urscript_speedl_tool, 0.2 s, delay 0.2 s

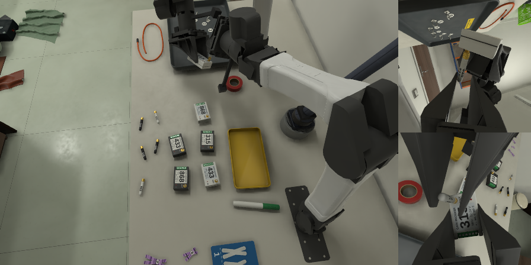R -3 539 518, 10 65 -75, -64 -54 -55, 44. L 31 494 532, -33 34 88, -90 -41 -18, 25. Camera 1477, -2 90 43, 100 2 0

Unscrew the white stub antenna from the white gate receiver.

speedl(in_tool([0.009, 0.007, 0.011, 0.32, 0.01, -0.53]), a=5) # right
rq_move(139) # right
speedl(in_tool([0.004, -0.012, 0.014, 0.67, 0.01, 0.05]), a=5) # left
rq_move(171) # left
